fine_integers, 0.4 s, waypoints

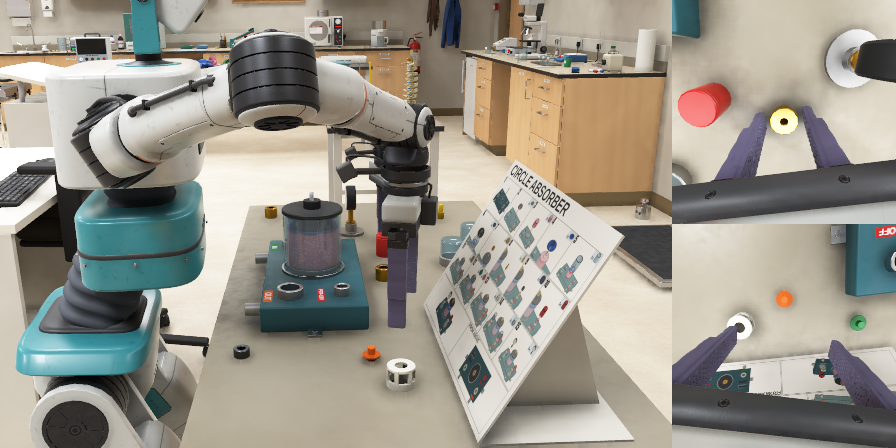R 434 -241 98, -1 0 -100, 35 94 0, 120. L 529 323 16, 0 0 -100, -17 99 0, 48. Base. Camera 214 -1178 506, 12 95 -29, 99 -13 -1
43429,-24139,9784,-5515,-30876,24,12040,52889,32298,1596,2644,-31303,-41,4834,0,0,0

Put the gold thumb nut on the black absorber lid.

43430,-24145,9803,-5517,-30874,28,12040,52880,32304,1790,2640,-31322,-33,2534,-11,-2,1
